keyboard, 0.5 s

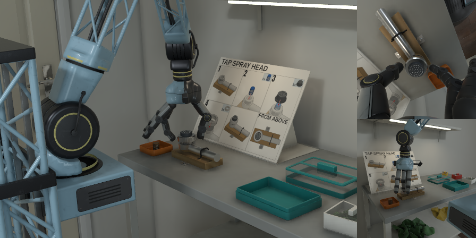R -6 549 1811, 1 100 0, -100 1 0, 66, tips 0 -46 176, 30 125 157, 0 44 178, -30 125 157. Camera 628, -1 27 96, 100 5 0

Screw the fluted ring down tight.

> s1 q52 x3 thumb 0 2 0 middle 0 -2 0
